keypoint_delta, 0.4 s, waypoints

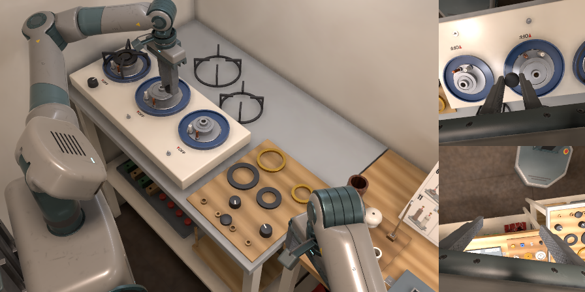R 174 861 378, 0 100 0, -44 0 90, 128. L -153 985 1067, 0 100 -1, -67 1 74, 33. Base. Camera 1135, 0 77 64, 100 0 0

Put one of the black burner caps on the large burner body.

R500500500500500500500500500 L465527556521500478477501527 B500500500
